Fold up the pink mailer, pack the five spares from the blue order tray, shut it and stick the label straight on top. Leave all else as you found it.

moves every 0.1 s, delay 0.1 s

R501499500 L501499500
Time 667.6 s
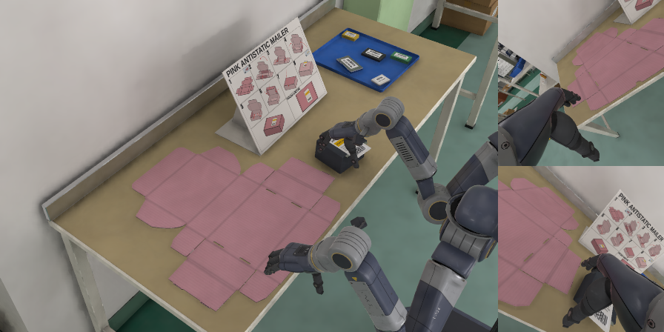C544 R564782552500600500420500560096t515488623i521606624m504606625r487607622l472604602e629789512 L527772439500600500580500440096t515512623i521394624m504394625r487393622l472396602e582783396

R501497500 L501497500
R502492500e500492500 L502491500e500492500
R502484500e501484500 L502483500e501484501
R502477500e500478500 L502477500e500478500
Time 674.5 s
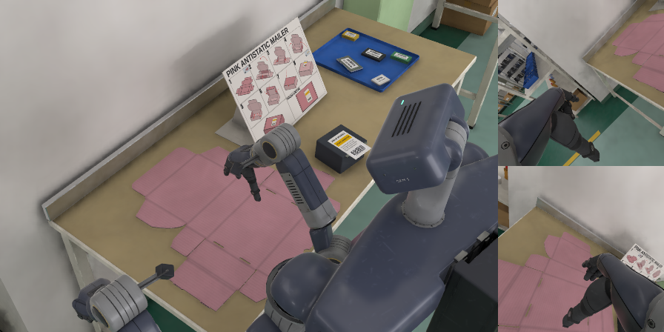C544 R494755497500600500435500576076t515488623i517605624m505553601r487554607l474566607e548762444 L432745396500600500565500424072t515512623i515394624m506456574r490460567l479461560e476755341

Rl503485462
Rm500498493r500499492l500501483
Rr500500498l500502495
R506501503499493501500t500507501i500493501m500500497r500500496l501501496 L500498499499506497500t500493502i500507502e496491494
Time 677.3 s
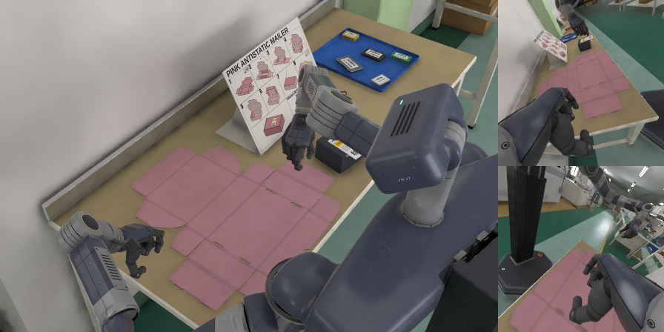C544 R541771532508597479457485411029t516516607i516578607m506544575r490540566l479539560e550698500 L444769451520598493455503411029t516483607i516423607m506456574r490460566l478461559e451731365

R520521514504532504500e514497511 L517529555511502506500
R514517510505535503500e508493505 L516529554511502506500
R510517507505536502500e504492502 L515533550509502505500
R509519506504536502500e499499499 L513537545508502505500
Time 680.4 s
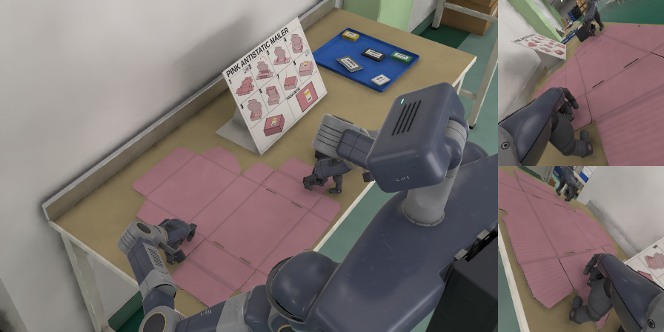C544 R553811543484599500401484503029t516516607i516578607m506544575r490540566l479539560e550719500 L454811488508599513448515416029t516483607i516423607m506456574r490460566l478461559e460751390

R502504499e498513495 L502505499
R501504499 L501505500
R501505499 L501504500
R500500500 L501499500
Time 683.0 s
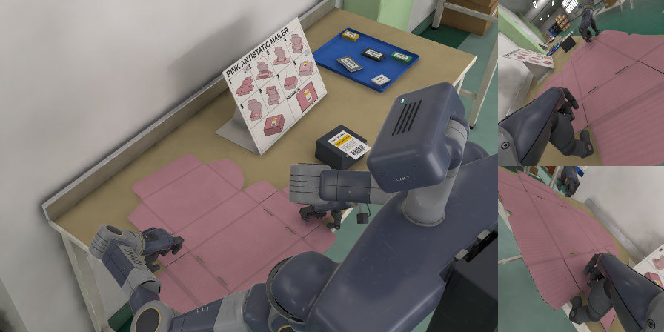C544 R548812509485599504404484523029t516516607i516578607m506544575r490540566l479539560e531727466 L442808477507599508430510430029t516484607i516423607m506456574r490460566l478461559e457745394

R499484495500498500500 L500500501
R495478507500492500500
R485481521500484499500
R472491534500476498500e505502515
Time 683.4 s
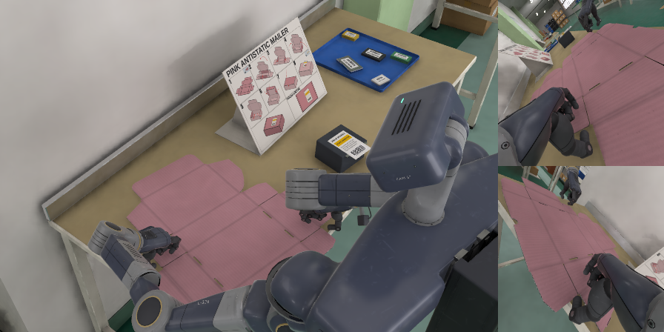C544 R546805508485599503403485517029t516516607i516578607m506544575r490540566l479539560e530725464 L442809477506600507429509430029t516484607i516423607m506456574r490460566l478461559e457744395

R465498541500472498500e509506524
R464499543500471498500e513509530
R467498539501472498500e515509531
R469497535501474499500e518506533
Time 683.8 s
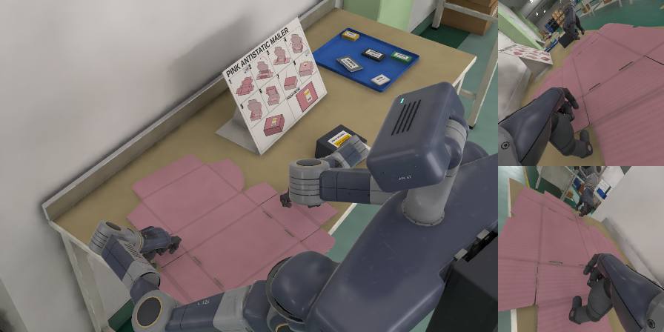C544 R529804528489599497405489470029t516516607i516578607m506544575r490540566l479539560e535728476 L442809478506600507429509430029t516484607i516423607m506456574r490460566l478461559e457745395

R471500532501477499500e522506536
R476509528501482499500e525508534
R480516522501487500500
R488512513501493501500
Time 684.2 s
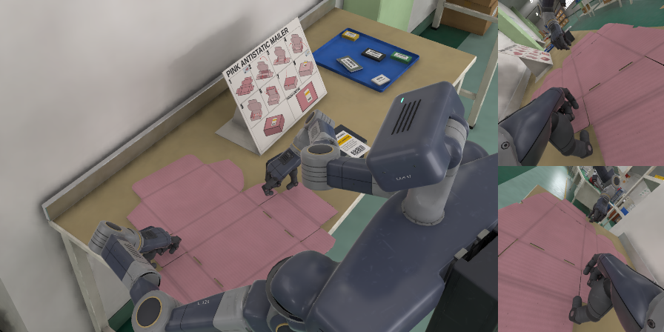C544 R519807539493600495416491446029t516516607i516578607m506544575r490540566l479539560e545731491 L442809477506600507429509430029t516484607i516423607m506456574r490460566l478461559e457745395

hold
hold
hold
R500499499
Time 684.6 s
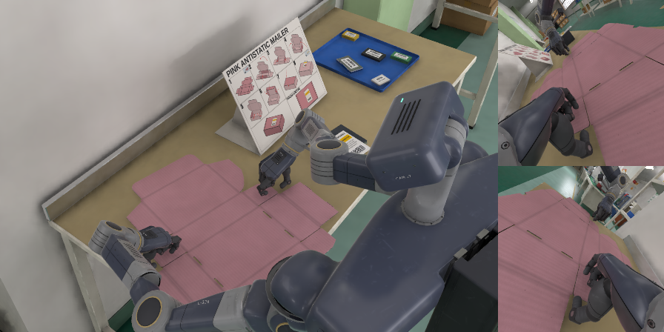C544 R517809541492600495419491443029t516516607i516578607m506544575r490540566l479539560e547732492 L442809477506600507429509430029t516484607i516423607m506456574r490460566l478461559e457745394

hold
hold
L502500500
hold
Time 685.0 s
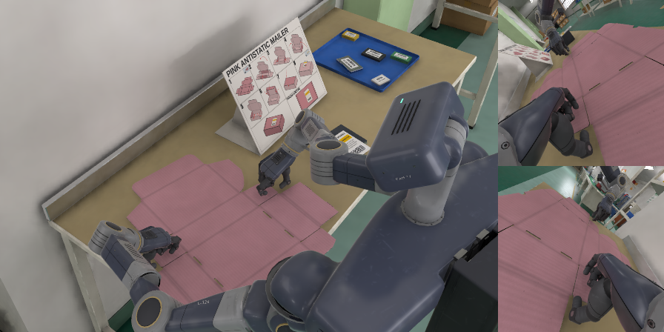C544 R517809541492600495418491443029t516516607i516578607m506544575r490540566l479539560e547732492 L442809478506600507429509430029t516484607i516423607m506456574r490460566l478461559e457745395

hold
L501499499
hold
R498500504 L499500503
R492502513500499500500 L494501511
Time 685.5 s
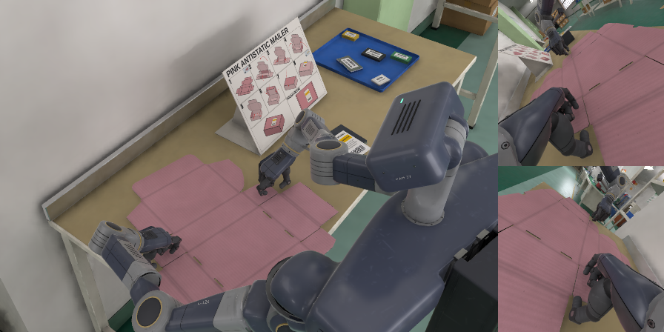C544 R516809542492600495419491443029t516516607i516578607m506544575r490540566l479539560e548732493 L441809479506600507430509430029t516484607i516423607m506456574r490460566l478461559e457744396

R489503519 L491502517500499500500
R493502513 L494501512
L499499504
hold
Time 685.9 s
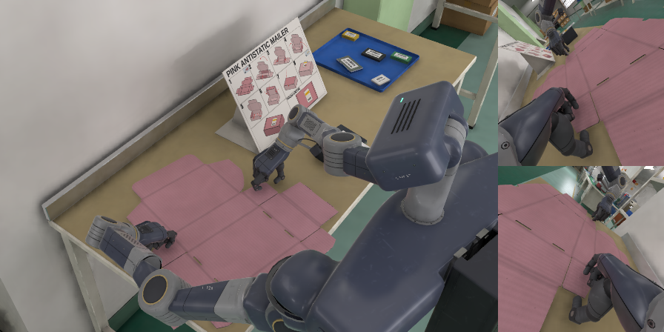C544 R513810547492600494419491442029t516516607i516578607m506544575r490540566l479539560e556733501 L438810483506600507430509429029t516484607i516423607m506456574r490460566l478461559e459742405

L501499497
hold
hold
hold
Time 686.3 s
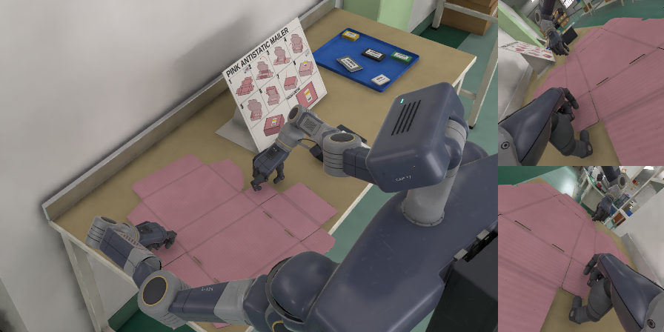C544 R512810547492600495419491442029t516516607i516578607m506544575r490540566l479539560e556733501 L438810483506600507430509429029t516484607i516423607m506456574r490460566l478461559e459742405

hold
R502499498
hold
hold
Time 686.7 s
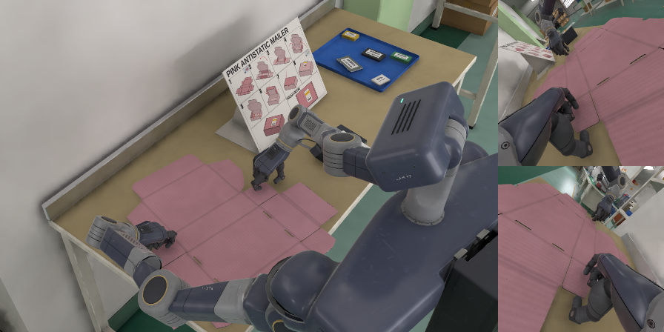C544 R513810547492600495419491442029t516516607i516578607m506544575r490540566l479539560e556733501 L438810483506600507430509429029t516484607i516423607m506456574r490460566l478461559e459742405

hold
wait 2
R502498500
R502497502501501500500
R502496504
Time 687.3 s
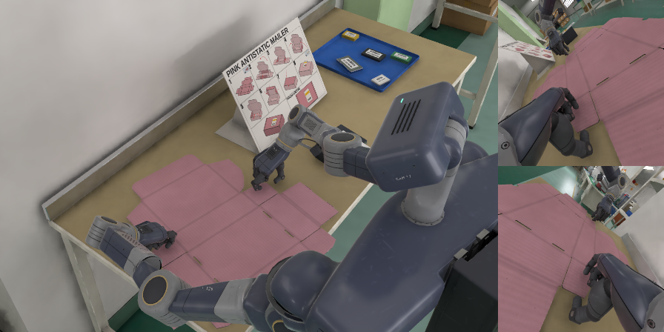C544 R513810548492600495419491443029t516516607i516578607m506544575r490540566l479539560e556733501 L438810483506600507430509429029t516484607i516423607m506456574r490460566l478461559e459742405

R502496504502501500500
R503496506502501500500e505504500
R503495507502502501500e506506501
R503495507502502501500e506504502
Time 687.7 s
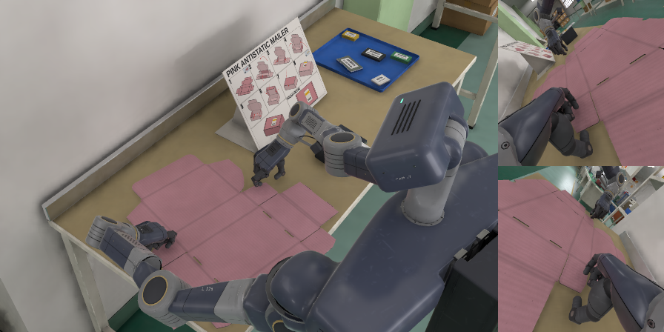C544 R513808551492600498418492444029t516516607i516578607m506544575r490540566l479539560e557734501 L438810483506600507430509429029t516484607i516423607m506456574r490460566l478461559e459742405

R503493508503502501500e505503502
R503493509503502500500e506504503
R503493509503502500500e507504504
R502492509504501501500e506504504
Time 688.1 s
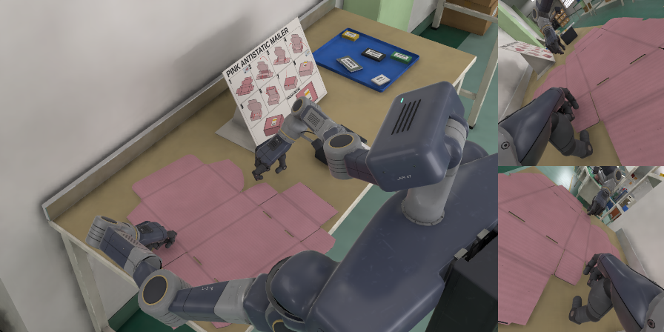C544 R514805556491600503416494446029t516516607i516578607m506544575r490540566l479539560e558736502 L438810483506600507430509429029t516484607i516423607m506456574r490460566l478461559e459742405

R501491509504501502500e507503504
R501491509504501502500e508504504
R501491509503501501500e509503505
R500491508503501501500e509503505
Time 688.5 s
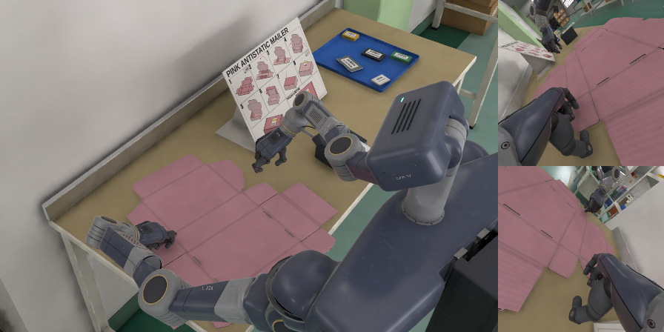C544 R514802561490599508415495447029t516516607i516578607m506544575r490540566l479539560e560737503 L438810483506600507430509429029t516484607i516423607m506456574r490460566l478461559e459742405

R499490507504501502500e507504504
R498490506e510502504
R498491505503500501500e510502506
R498492503503499501500e509502505
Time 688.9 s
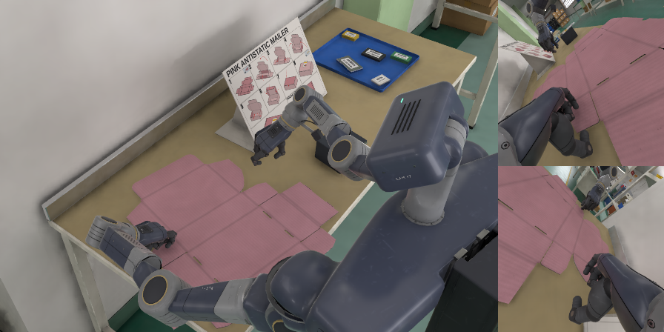C544 R512798565488598513415497447029t516516607i516578607m506544575r490540566l479539560e564739504 L438810483506600507430509429029t516484607i516423607m506456574r490460566l478461559e459742405

R497493501503499502500e508503504
R497494500502499502500e510501505
R497495499e511500506
R497496497501499501500e509501506
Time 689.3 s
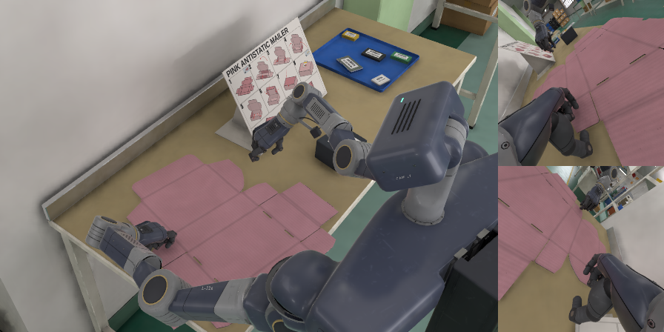C544 R510795565486598515416497446029t516516607i516578607m506544575r490540566l479539560e567741505 L438810483506600507430509429029t516484607i516423607m506456574r490460566l478461559e459742405

R496497495500498501500e510499505
R496499494500498501500e510498506
R498500493499498501500e509498505
R498501491499498500500e508498505
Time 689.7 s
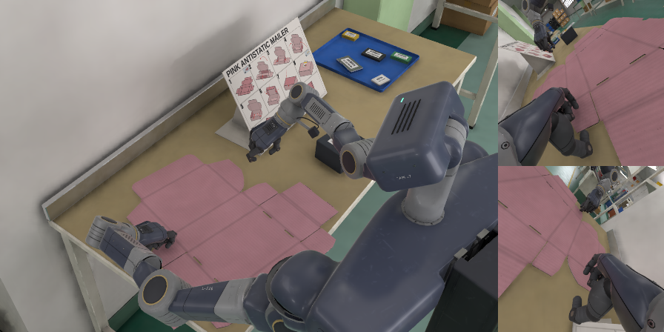C544 R508795563485598515418496443029t516516607i516578607m506544575r490540566l479539560e571742507 L438810483506600507430509429029t516484607i516423607m506456574r490460566l478461559e459742405

R499503490498498500500e508498505
R499504490498498500500e508497505
R500505489497498500500e507496505
R501506489497499499500e506496504
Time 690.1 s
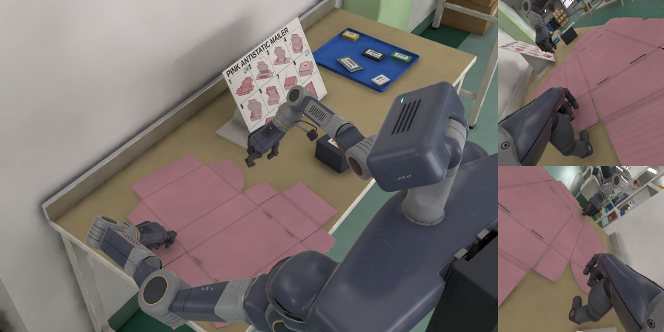C544 R507797559485598511419495441029t516516607i516578607m506544575r490540566l479539560e576742509 L438810483506600507430509429029t516484607i516423607m506456574r490460566l478461559e459742405

R502507489497499499500e505497504
R502507488497499499500e504497503
R504507489496499499500e504495502
R504507489496499499500e503495502
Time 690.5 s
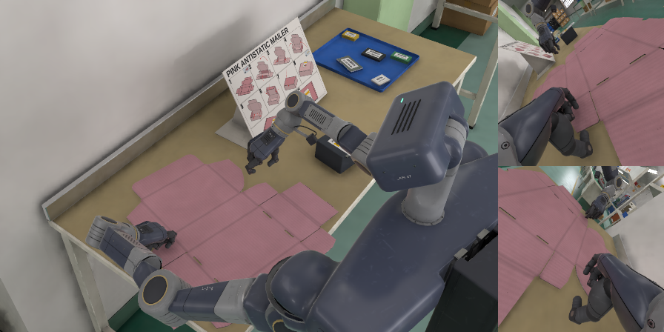C544 R508801555487599506420493440029t516516607i516578607m506544575r490540566l479539560e579742510 L438810483506600507430509429029t516484607i516423607m506456574r490460566l478461559e459742405

R505508490496500499500e503497503
R505508490497500499500e503498503
R505507490497500498500e502497502
R505506491497500498500e500496502
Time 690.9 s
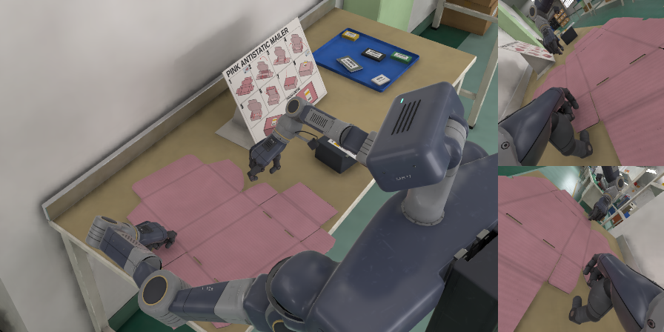C544 R510805551490599501420492440029t516516607i516578607m506544575r490540566l479539560e581741511 L438810483506600507430509429029t516484607i516423607m506456574r490460566l478461559e459742405

R505506492497500499500e499497501
R505506493497501499500e499497501
R505505493e499498502
R505504494498500499500e498498500
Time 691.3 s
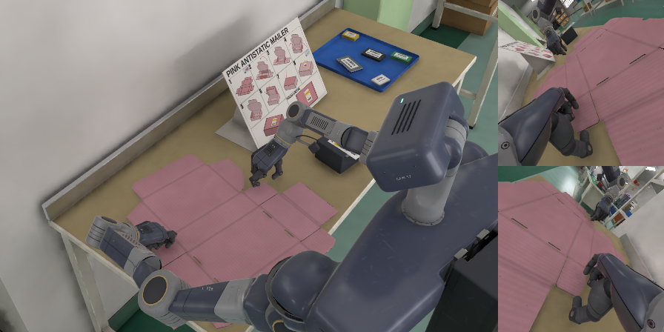C544 R511808549492600497419492441029t516516607i516578607m506544575r490540566l479539560e583741512 L438810483506600507430509429029t516484607i516423607m506456574r490460566l478461559e459742405

R504503495498500499500e497498500
R503502496e497498500
R502500497e498498500
R502500497499500500500
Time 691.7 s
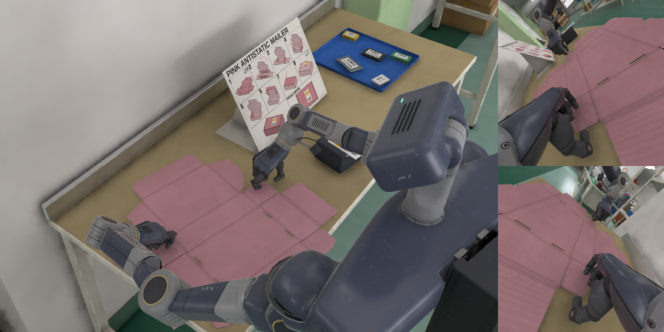C544 R513809547493600496419491441029t516516607i516578607m506544575r490540566l479539560e583740512 L438810483506600507430509429029t516484607i516423607m506456574r490460566l478461559e459742405

hold
R501499498
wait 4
R501498497
hold
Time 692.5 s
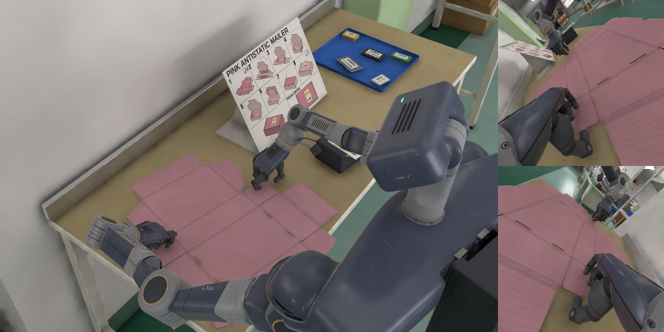C544 R513809547493600495419491442029t516516607i516578607m506544575r490540566l479539560e583740512 L438810483506600507430509429029t516484607i516423607m506456574r490460566l478461559e459742405

R502499498
hold
hold
hold
R502499496 L502499497 B502500500
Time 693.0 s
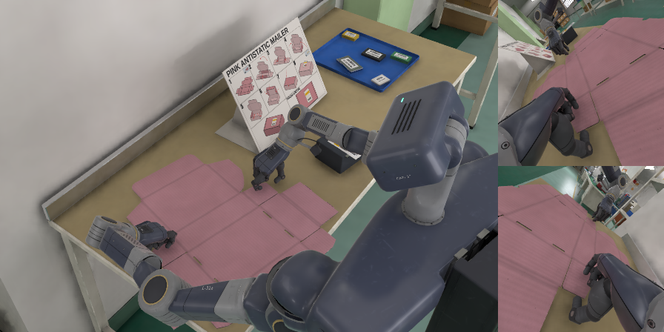C544 R513809547493600495419491442029t516516607i516578607m506544575r490540566l479539560e584741512 L438810483506600507430509429029t516484607i516423607m506456574r490460566l478461559e459742405

R504499494 L504499494 B505499500
R505499492 L505499491 B508499500
R505499490 L506500490 B510498500
R506500489 L506499490 B511498500
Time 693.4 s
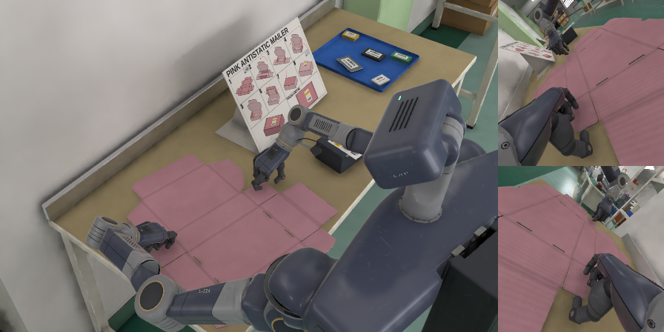C544 R513809547493600495419491442029t516516607i516578607m506544575r490540566l479539560e588743515 L438810483506600507430509429029t516484607i516423607m506456574r490460566l478461559e457744402

R506499490 L506499490 B511498500
R505499492 L506499491e497500491 B509499499
R504499494 Le498498496 B505499499
hold
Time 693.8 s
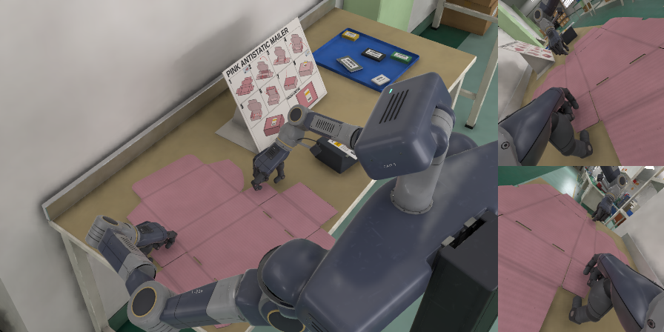C544 R513810547493600495419491442029t516516607i516578607m506544575r490540566l479539560e592745518 L438810483506600507430509429029t516484607i516423607m506456574r490460566l478461559e454745400

hold
hold
L501499499
hold
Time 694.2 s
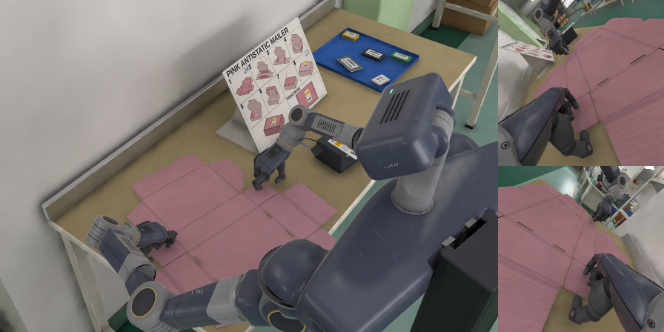C544 R513809547493600495419491442029t516516607i516578607m506544575r490540566l479539560e592746518 L439810483506600507430509429029t516484607i516423607m506456574r490460566l478461559e454745400

hold
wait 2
R501500499 L501500499
R500502499 L500502499
R499504499 L499504499499499500500
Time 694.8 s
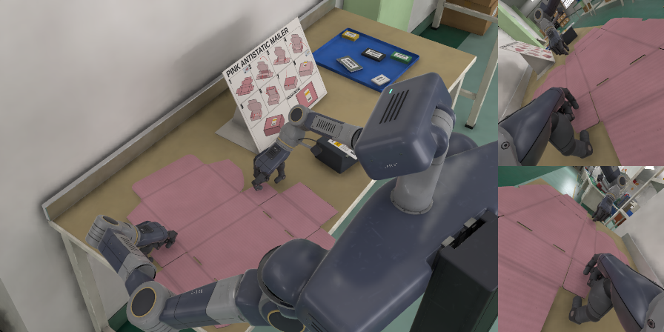C544 R513810547493600495419491442029t516516607i516578607m506544575r490540566l479539560e591746518 L438810483506600507430509429029t516484607i516423607m506456574r490460566l478461559e454745400

R500504500 L500504499
R500504499 L501504499
R500504499 L501504499
R501504499 L501504499
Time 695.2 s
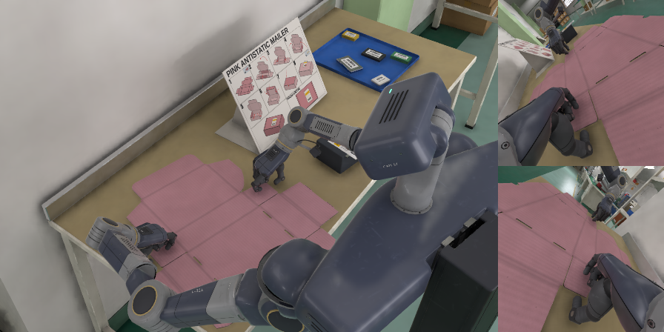C544 R513812547493600495419491442029t516516607i516578607m506544575r490540566l479539560e590746517 L438813483506600506431509428029t516484607i516423607m506456574r490460566l478461559e455745401

R501504499 L501504499
R501499499 L501499499
hold
hold
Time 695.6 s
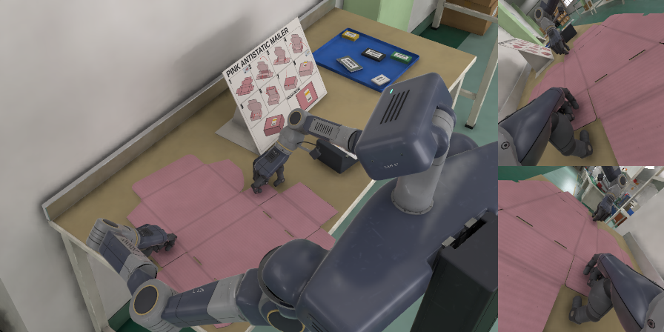C544 R513812547493600495419491442029t516516607i516578607m506544575r490540566l479539560e589746517 L438813483506600506431508428029t516484607i516423607m506456574r490460566l478461559e455746402

hold
hold
hold
R500501498 L502500500
R499502496501501500500 L504500501501501500500
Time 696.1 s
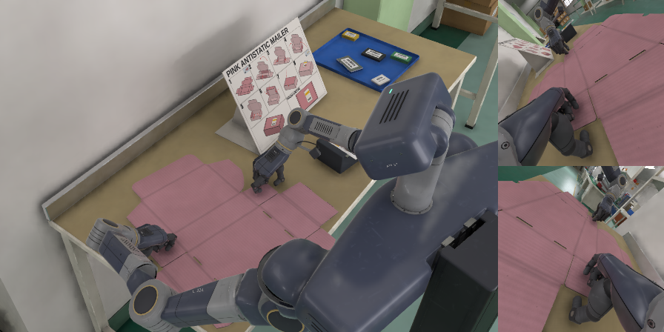C544 R512813547493600495419491442029t516516607i516578607m506544575r490540566l479539560e589746517 L438813483506600506431509429029t516484607i516423607m506456574r490460566l478461559e455746402

R495501493 L508500504
R492500492 L510499506
R494497494 L508497504t501500500
R498493496 L504493501
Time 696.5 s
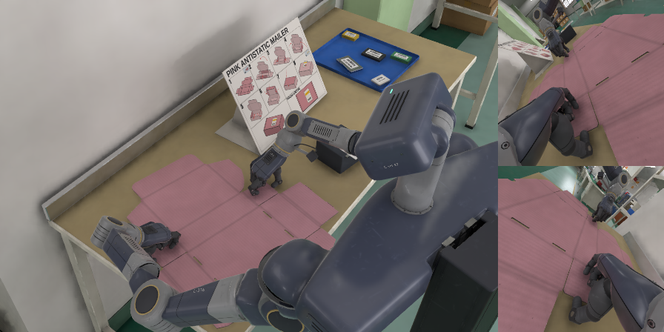C544 R510812545493600496419492442031t516515607i516578607m506544575r490540566l479539560e590747517 L441813485506600506430509429031t516485607i516423607m506456574r490460566l478461559e455746402

R498490497t499502499 L503490501
R498488496 L503487501t500498499
R496483495t499503499 L505483502t500497499
R494479493 L508479504
